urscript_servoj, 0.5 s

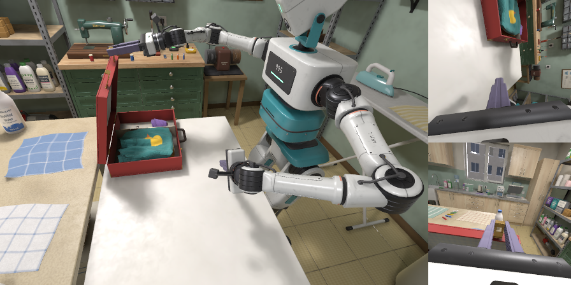R joints 95 42 -85 92 23 -56 72, 748 -224 385, 98 -3 -19, -3 -100 0, 26. L joints 64 75 -80 107 -45 57 8, 393 182 109, -2 -82 -58, -2 -58 82, 0. Torso joints 344. Base. Camera 618 729 681, -24 -74 -63, -96 26 7
servoj([1.6608, 0.7354, -1.4897, 1.6138, 0.4092, -0.9695, 1.2638]) # right
rq_move(203) # right
servoj([1.1157, 1.3014, -1.3966, 1.8651, -0.7895, 0.9983, 0.1401]) # left
rq_move(255) # left
set_torso([0.344])
set_base([0.000, 0.000, 0.0000])

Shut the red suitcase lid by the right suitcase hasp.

servoj([1.6490, 0.7874, -1.4779, 1.7185, 0.4074, -1.0205, 1.2809]) # right
rq_move(209) # right
servoj([1.1163, 1.3010, -1.3970, 1.8661, -0.7911, 0.9973, 0.1420]) # left
rq_move(253) # left
set_base([0.000, 0.000, -0.0001])
